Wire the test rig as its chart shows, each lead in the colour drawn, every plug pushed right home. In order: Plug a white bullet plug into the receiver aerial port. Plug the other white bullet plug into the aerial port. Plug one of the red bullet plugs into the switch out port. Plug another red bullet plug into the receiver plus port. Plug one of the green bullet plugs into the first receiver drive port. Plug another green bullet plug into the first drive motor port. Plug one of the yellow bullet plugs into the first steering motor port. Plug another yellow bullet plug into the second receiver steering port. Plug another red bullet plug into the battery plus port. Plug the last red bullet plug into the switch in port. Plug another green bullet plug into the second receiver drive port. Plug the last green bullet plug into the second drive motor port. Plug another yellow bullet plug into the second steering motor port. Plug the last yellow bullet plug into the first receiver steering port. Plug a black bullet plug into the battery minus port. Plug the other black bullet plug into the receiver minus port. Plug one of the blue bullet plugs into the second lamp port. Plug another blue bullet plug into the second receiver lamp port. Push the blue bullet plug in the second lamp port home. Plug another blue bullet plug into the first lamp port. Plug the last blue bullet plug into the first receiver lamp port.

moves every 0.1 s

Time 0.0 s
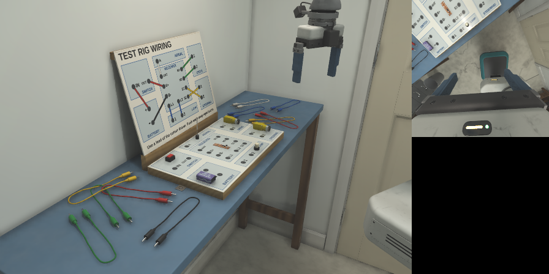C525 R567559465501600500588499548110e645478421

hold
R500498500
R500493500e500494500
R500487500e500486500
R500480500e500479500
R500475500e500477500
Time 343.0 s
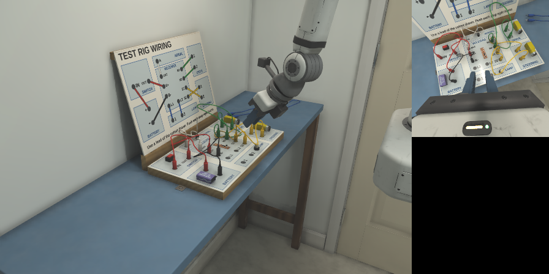C525 R527594474457579543573502568021e576457442

R502504525494511501500
R502504524494510501500
R501503522493510501500
R502503518493509501500
R501502516493509501500
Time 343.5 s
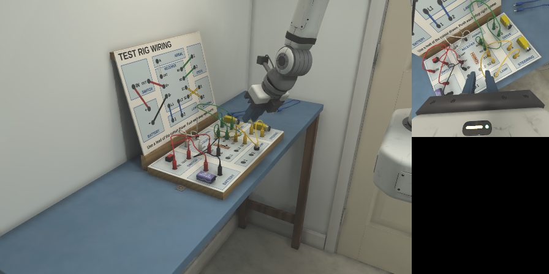C525 R528595485463583541584511554021e577458450

R501503515493508501500
R501503515493508501500
R501503514493508501500
R501502514493509501500
R501502513493508501500
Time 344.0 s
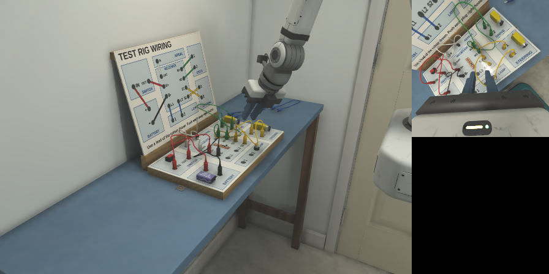C525 R529597492467587536590518539021e578459456

R501502514493508501500
R501503514493508501500
R501502514493508501500
R502502514493508501500
R501502514493508501500
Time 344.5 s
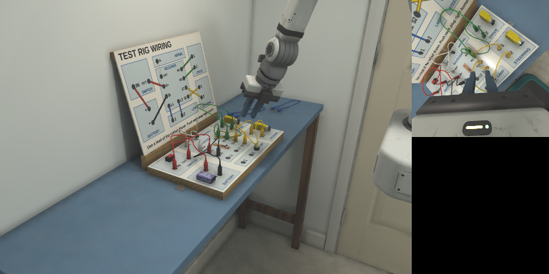C525 R530598499470591529594524524021e580460462

R501503514492508501500
R500503514492508501500
R501503514493508501500
R501502514493508502500
R501502515493508501500
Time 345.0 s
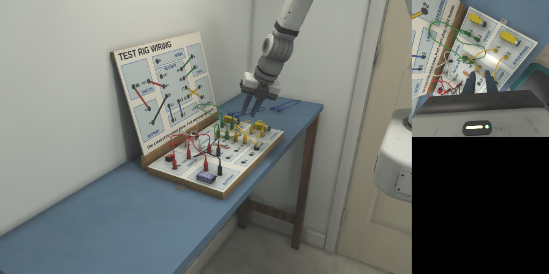C525 R530599506471593521596528507021e581462468

R501502516492508501500
R501503515492508501500
R501502515492508500500
R501502516493508500500
R502502516493508501500
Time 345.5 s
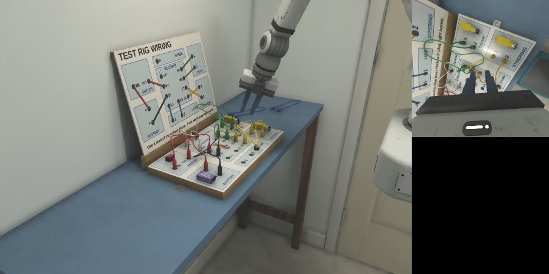C525 R531601514472595512595529490021e582464475

R502503516492508501500
R501503516492508501500
R501503517492508501500
R501503516492508501500
R501503517492508501500
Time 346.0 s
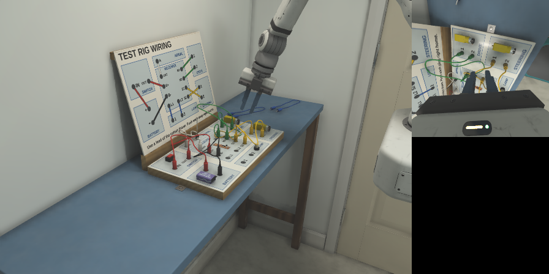C525 R532602522472596503592528473021e583468482

R501503517492508501500
R501503518491508501500
R501503518491508501500
R501503518492508501500
R501503519492508500500
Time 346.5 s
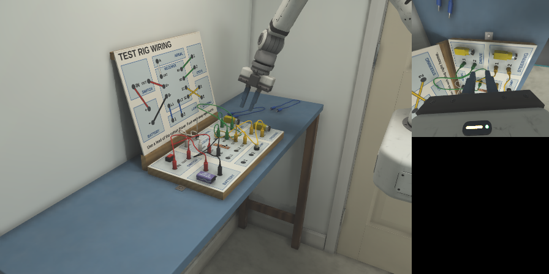C525 R532604531470595493586524456021e585474490

R501503520491507500500
R501503520491507501500
R501504520491508501500
R502503521490508500500
R502504523490507500500
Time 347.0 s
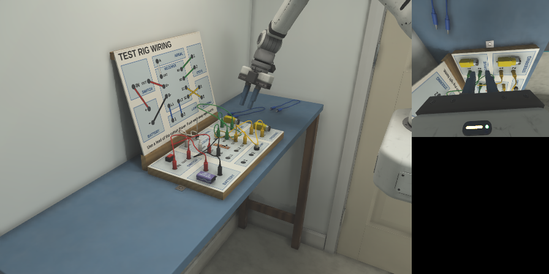C525 R533606541468593481580516442021e586482499

R502505524490507500500
R501505524490507500500
R501504524490507500500
R501504525491507500500
R502504525491507500500
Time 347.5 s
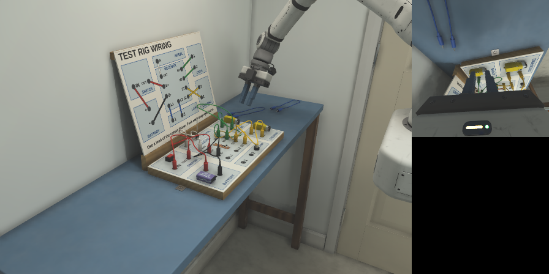C525 R534608553465589470572505431021e588494509

R501504526491507500500
R502506534491507500500
R502508543492507501500
R503509546495506501500
R503508542499505502500
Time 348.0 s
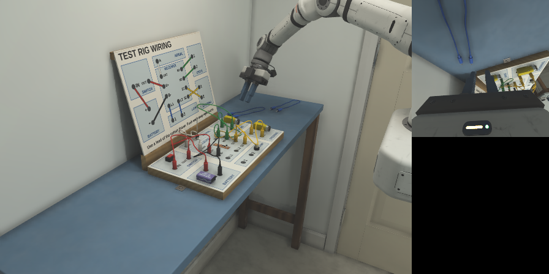C525 R535612573461584463564496423021e592515519

R502505531502503502500
R501503522503503502500
R500501512
hold
R500500500
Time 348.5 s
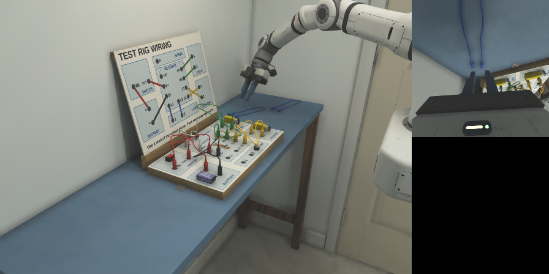C525 R536613580458584467561499421021e594525522

hold
hold
hold
R495504496498500504500
R491509492495501507500
R489512490493502510500
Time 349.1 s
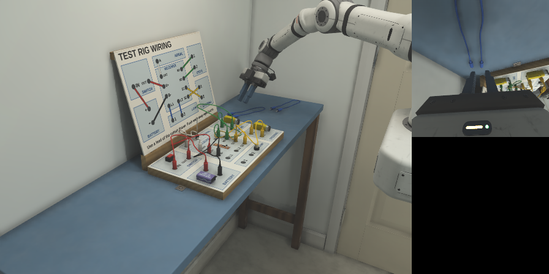C525 R533615578453580464561500420021e594527522

R489510491492503511500
R491509491491503512500
R491510491491502512500
R490516491493502511500
R489521490494502509500
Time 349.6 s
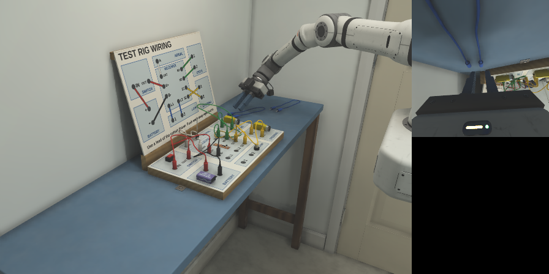C525 R528622574437564456557501418021e595537524

R491520492496501505500
R495516495
R497511499
R500508500
R500504500
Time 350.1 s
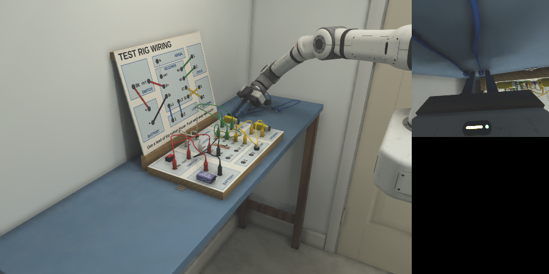C525 R526628572435561455557500418021e595547523

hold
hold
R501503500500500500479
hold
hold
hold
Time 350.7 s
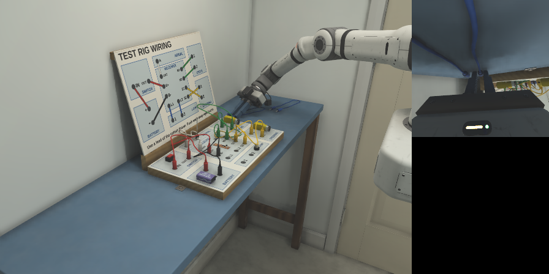C525 R526628572435560455557500418011e595548523

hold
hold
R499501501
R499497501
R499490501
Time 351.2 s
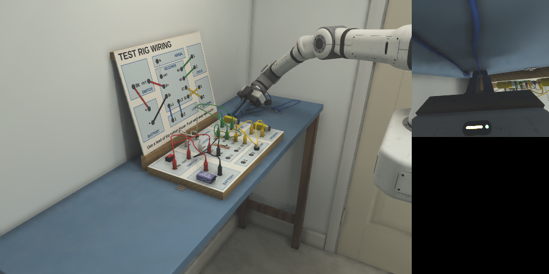C525 R526627572435561455557500418010e595547523

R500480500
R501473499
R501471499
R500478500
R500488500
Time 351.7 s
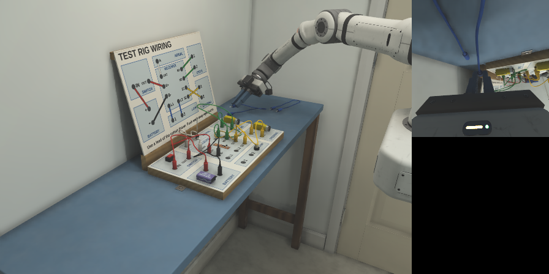C525 R526616572435561455557500418010e595534524

hold
hold
hold
hold
hold
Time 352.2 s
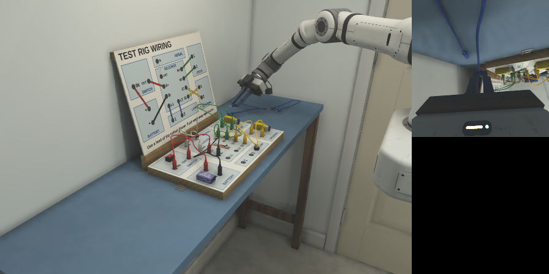C525 R526616572435561455557500418010e595534524

R503489498
R505476497
R509458495501500499500
R511449493502500497500
R512443492503500496500
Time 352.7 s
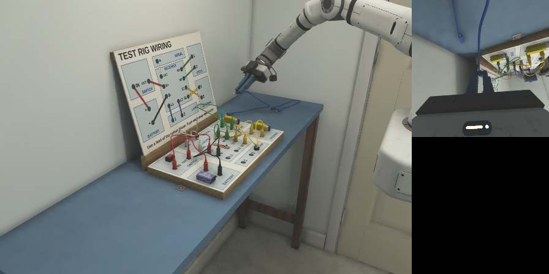C525 R530599570436563456556501417010e597517522

R512443492503499495500
R512443492503499495500
R512443492504499494500
R513444491505499492500
R514444491506499491500
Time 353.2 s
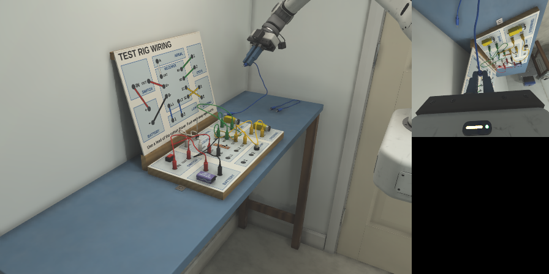C525 R536571566443573461557500418010e600490512

R518446489507499490500
R523449487507499490500
R529453482507499490500
R535459479507499489500
R540466476507499489500
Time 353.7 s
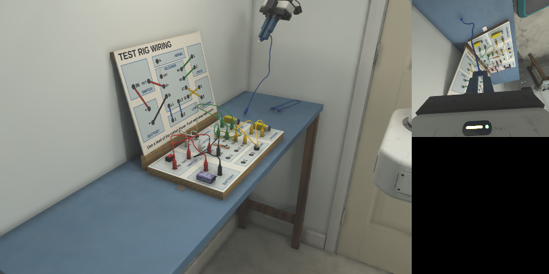C525 R549548557458586470558500419010e606467496

R545472473507499489500
R548479471507499489500
R550484470508499489500
R550486470508499489500
R551487470507500489500
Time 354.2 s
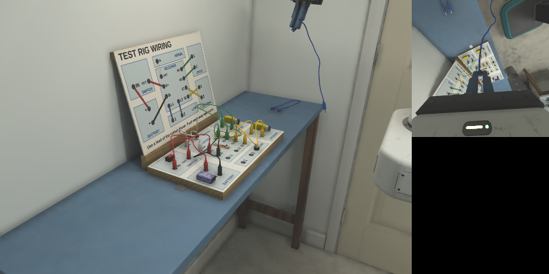C525 R573538542474595482559501419010e617450474

R551487470507500489500
R551488470507499489500
R550490469508499489500
R550495468508499488500
R546508467508499489500
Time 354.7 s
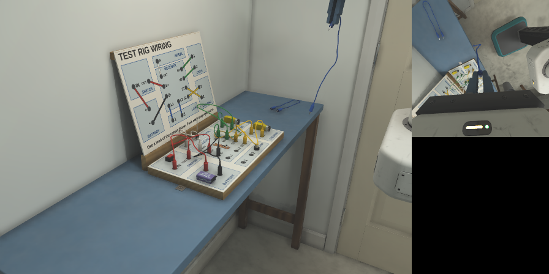C525 R598533526493600495560500420010e627440450

R539522468507499489500
R527538472507500489500
R514548478507500489500
R503554483508500489500
R496554487508499490500
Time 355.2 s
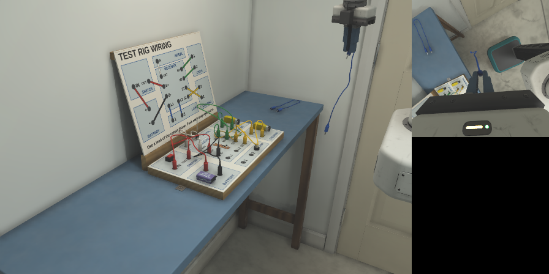C525 R607555514511599508560499420010e629439441

R491550488507499491500
R488544489506499493500
R486538489506500493500
R484533488505500494500
R480530487505500494500
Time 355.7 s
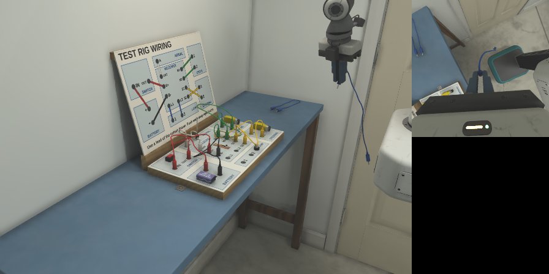C525 R600575509524595518561499421010e618442454

R476528486505500494500
R469526484506500493500
R462523481507500492500
R456520479507499491500
R452516478507499491500
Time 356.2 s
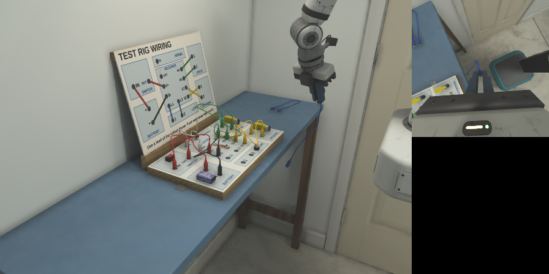C525 R582587500537588528562499422010e596450460

R450514479506500492500
R449513478505500493500
R449513478505500495500
R449513478504500496500
R449516479503500496500
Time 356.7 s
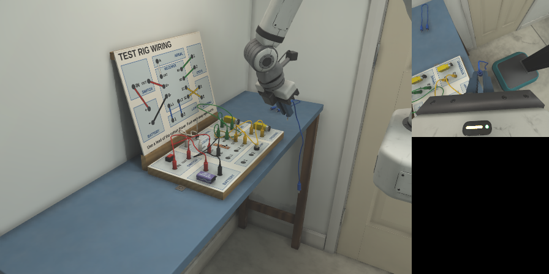C525 R556593490546581536562500421010e572462454

R450519480502499497500
R452526481
R456530484501500500500
R465535489
R475535494500500500500
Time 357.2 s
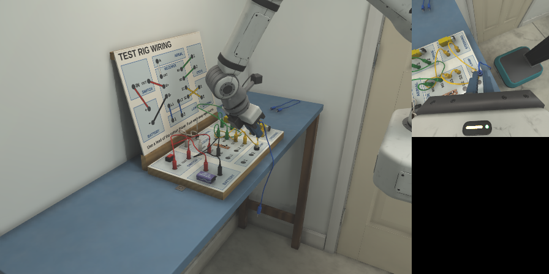C525 R535608482549579538562499422010e554480449

R485529497
R491519499
R496510499
hold
R500500500
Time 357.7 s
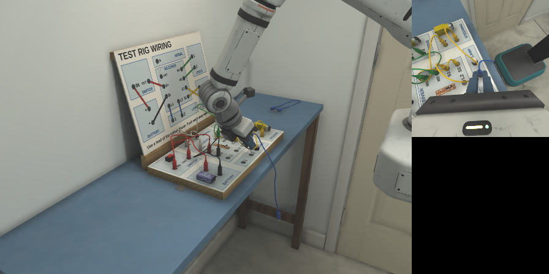C525 R531615482548579538562499422010e548488449

hold
hold
hold
hold
hold
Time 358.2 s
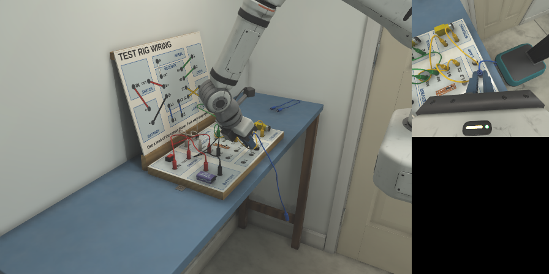C525 R531615482548579538562499422010e548488449

hold
hold
hold
hold
hold
